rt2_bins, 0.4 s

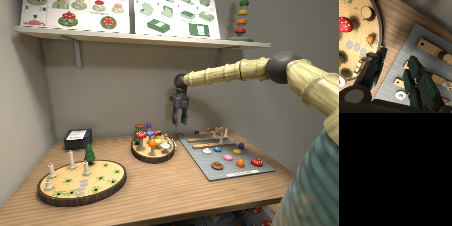R 957 -241 135, 0 1 -100, 0 -100 -1, 44. Base. Camera 99 239 480, 86 -42 -29, -42 -90 4

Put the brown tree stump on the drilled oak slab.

0 142 55 115 128 128 128 154 128 128 128
